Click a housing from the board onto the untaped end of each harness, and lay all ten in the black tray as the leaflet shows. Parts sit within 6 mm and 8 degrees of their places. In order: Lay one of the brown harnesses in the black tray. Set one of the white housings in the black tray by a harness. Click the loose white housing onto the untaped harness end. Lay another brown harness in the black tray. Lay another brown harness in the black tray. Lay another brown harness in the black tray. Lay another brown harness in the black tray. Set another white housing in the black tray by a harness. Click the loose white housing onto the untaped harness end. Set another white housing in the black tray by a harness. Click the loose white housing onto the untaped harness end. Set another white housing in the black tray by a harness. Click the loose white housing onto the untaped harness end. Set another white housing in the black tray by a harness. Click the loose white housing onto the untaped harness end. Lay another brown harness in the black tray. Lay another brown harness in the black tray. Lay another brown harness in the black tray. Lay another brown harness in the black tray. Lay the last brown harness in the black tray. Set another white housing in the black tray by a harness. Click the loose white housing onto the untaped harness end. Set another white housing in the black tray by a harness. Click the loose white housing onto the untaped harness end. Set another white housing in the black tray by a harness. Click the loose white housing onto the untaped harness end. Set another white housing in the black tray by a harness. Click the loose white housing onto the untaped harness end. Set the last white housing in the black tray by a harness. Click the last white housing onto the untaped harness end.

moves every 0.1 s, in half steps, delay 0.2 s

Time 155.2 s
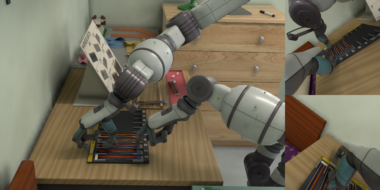C525 R465668506499600499401499490026t524526633i525591635m509554593e545594611 L519663501501600500600499502000t544404617i540364650m507450581e641625440

R501500498500502500500
hold
hold
hold
R499504502501500493500 L500514500500502500500
R498508503503498487500 L500528500
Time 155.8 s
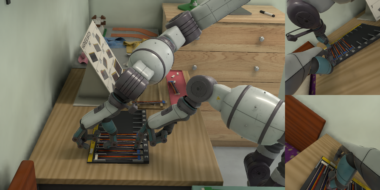C525 R466668506499600500400499492026t524526633i525591635m509554593e545594611 L519663501501600500600499502000t544404617i540364650m507450581e641625440

R498512503501498486500 L503536500500502500500
R499514502500498490500 L508534499
L511534499
R500506500501500498500 L514538498i500503501
L510534497
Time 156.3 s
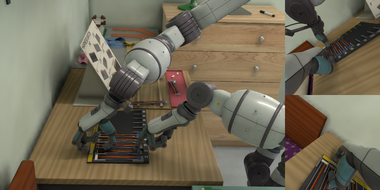C525 R466671506508600501401508491026t524526633i525591635m509554593e544593608 L519668502499600500600501501000t544404617i540361649m507450581e644625440

Li500507503
L501526498i499512505
Li499514506
Li499515506
Li499517507
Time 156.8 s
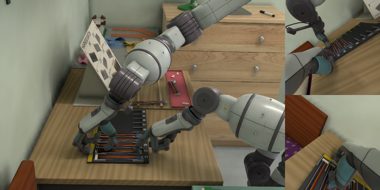C525 R466671506509600501401509491026t524526633i525591635m509554593e545593608 L521670501494600501600506501000t544404617i541354645m507450581e648625440

Li499518507
R493500499 Li499519507
Re494492501 Li499520507
Li498521508
Li498522508
Li498522508
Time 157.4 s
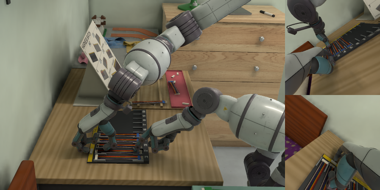C525 R466672506509600501401509491026t524526633i525591635m509554593e544593608 L520670501493600501600507501000t544404617i541357646m507450581e648625440

R498498499 Li498521507
R500498500 Li498522507
R506498499 Li498523507
R513500500 Li498524508
R516502499500500503500 Li498524508
R516504499498500506500 Li498525508
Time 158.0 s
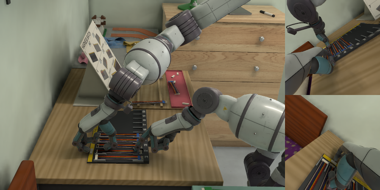C525 R466671506509600501401509491026t524526633i525591635m509554593e544593608 L520670501493600502600507501000t544404617i541358647m507450581e648625440

R516506499498500509500 Li497527508
R516508499499500512500i500499500 Li497528508
R513510500500500510500 Li497527507
R506510499501500506500 Li497526506
R501508498i501496500 Li497526506
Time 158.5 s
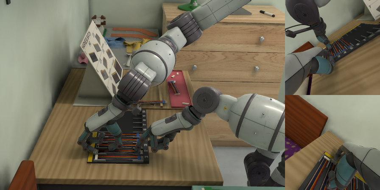C525 R470671507502600500400502491027t524526633i524593635m509554593e546596612 L520669502493600502600507501000t544404617i541362649m507450581e649625440

hold
Ri501495500
R504508498
R511508499i500494500
R517510498
R521512499i501492499 Li496526506
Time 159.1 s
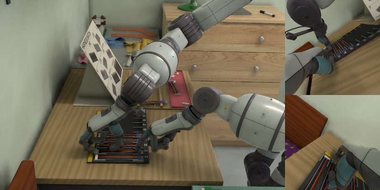C525 R471672507499600500400499491028t524526633i525593635m509554593e547596613 L520669502492600502600508501000t544404617i541363649m507450581e649625440

R524514498i501490498e502504507
R527516498i502487498
R524516498i502484497
Ri503481496
R511518499t500496501
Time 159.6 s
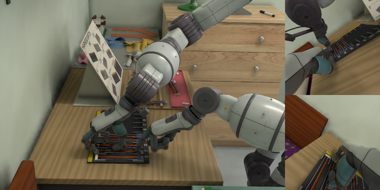C525 R474671507498600500400498491031t524526633i523601637m509554593e547597614 L520669502492600502600508501000t544404617i540364650m507450581e649625440

R504518498t500495502i503479495
R501518498i503478494
R501518498t500496502i503478493
R504516498i503478493
R504512498501498496500t500498501
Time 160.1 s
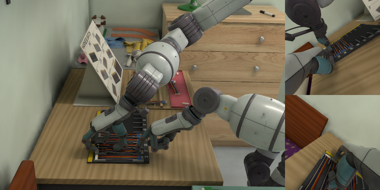C525 R473671507499600500400499491031t524524632i524598636m509554593e547597614 L520669502492600502600508501000t544404617i540364649m507450581e649625440

R502510497501498493500i503482494
R500506497500500490500t501500501i503482494
R495504496501500488500t500501501 Li497526506
R485500496502498484500i502485496
R485498496501498486500t500502499i502489496
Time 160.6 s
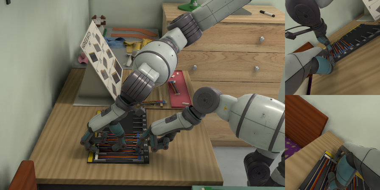C525 R472672507503600500400503491030t525521634i525590634m509554593e546596613 L520669502492600502600508501000t544404617i540364650m507450581e649625440

R491498495t499502499i501493497
Ri500498499
Ri500501501
Ri499504502
Ri499506502
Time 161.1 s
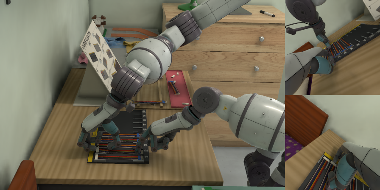C525 R469671507511599501401511491023t524524633i526580631m509554593e544594609 L519669502492600502600508501000t544404617i540364650m507450581e648625440

Ri498508502
Ri499508502
R497498500500500503500
R490480500499500507500
R491460505500500510500t500502500i500497500e490484523 L507526498i496525506
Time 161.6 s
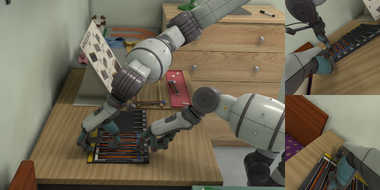C525 R469671506511599501401511491027t524524633i525589634m509554593e544594609 L519669502492600502600508501000t544404617i540364650m507450581e648625440

R500448520499496507500t500504500i500495500e487480543 L500512500
R517456543500490503500t501505500e493484571 L494494501
R532478576500484500500t501505500i501495500e506494603 L494474501
R542494596498480499500e517498622 L502460504i497519504
R547502605498478499500t500503500e525496628 L517452511
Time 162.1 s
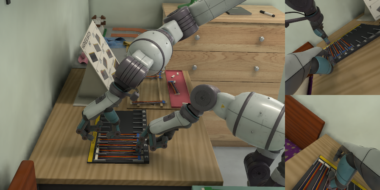C525 R469661511504600501401504488023t524527633i525587635m509554593e542590619 L519668502495600501600505501000t544404617i539373653m507450581e646625440

R550504605500476497500e530490625 L538454519i501492499
R550506605500476497500e535486621 L564464529i503484496
R550506605500478497500t500500499i500497499m500500499e540480617 L571472532i503483496
R550506605500478497500t500498500i499500500m499500500e544476616 L558482527i502487497
R550506605500476497500t500499500i499500500m499500500e548472611 L536490518500498497500i501490497
